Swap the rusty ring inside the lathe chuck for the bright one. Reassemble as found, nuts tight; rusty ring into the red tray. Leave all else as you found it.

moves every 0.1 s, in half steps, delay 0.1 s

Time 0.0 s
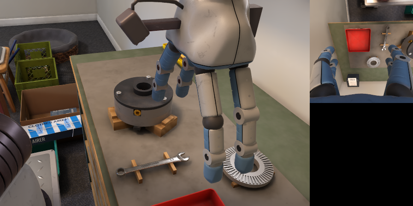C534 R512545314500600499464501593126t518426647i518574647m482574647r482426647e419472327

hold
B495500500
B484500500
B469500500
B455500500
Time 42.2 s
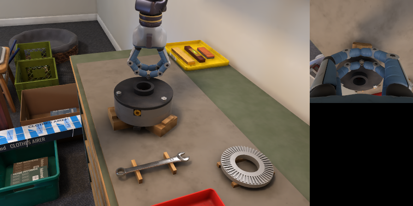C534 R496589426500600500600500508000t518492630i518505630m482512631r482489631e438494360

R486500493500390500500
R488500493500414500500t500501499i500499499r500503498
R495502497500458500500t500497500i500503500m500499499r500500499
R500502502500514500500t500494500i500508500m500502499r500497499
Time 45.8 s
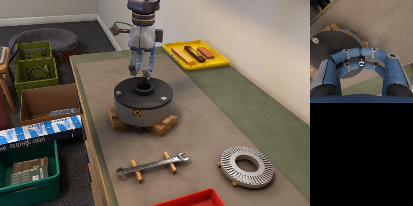C534 R492587423500600499515501599000t518492630i518506630m482512631r482488631e434490357

hold
hold
hold
R498502509500508500500
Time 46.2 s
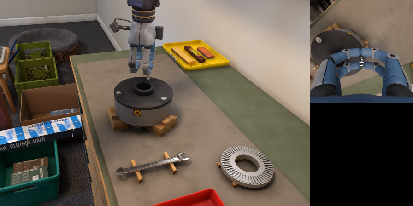C534 R492585423500600499516501599000t518492630i518506630m482512631r482488631e434490357

R493502520500518500500
R485504539500534500500
R478508555500550500500
R475512566500558500500
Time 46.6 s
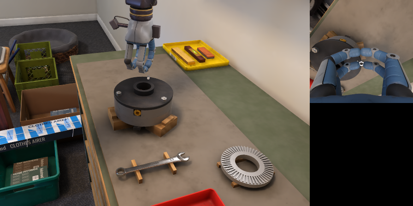C534 R490586429500600499534500594000t518492630i518506630m482512631r482488631e434491360

R473518568500560500500
R475530559502554500500
R481542548502546500500
R486556536500536500500
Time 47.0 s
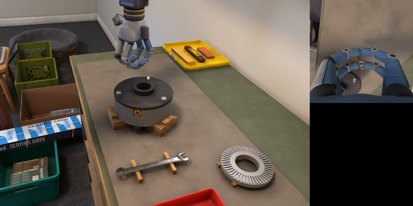C534 R485591442500600500570500572000t518492630i518506630m482512631r482488631e434497368

R490568527500526500500
R492574518500516500500
R494574510500508500500
R499556502502504500500
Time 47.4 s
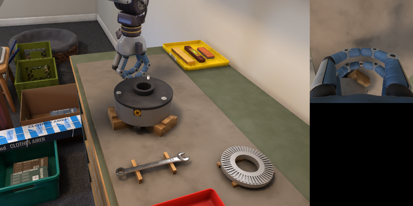C534 R482606448500600499581501558000t518492630i518506630m482512631r482488631e435504376

R500532500
R500514500
hold
Rr500504498
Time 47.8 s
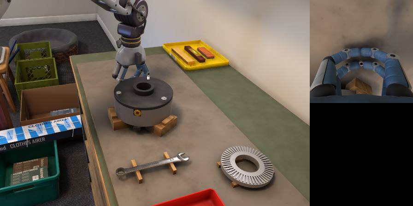C534 R482612448500600500582500557000t518492630i518506630m482512631r482488631e437506378

hold
hold
Rt500498500i500501500m500499499r500502499
Rt500493501i500508501m500503500r500497500
Rt500490502i500512501m500506500r500495500
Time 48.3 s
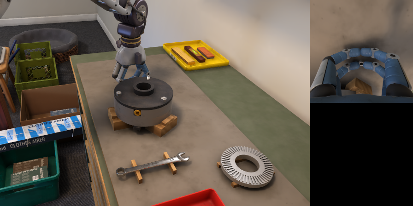C534 R482612448500600500582500557000t518492630i518506630m482512631r482488631e437506378

Rt500492500m500506500r500494500
Rt500496500
Rm500502500r500498500
R502498500
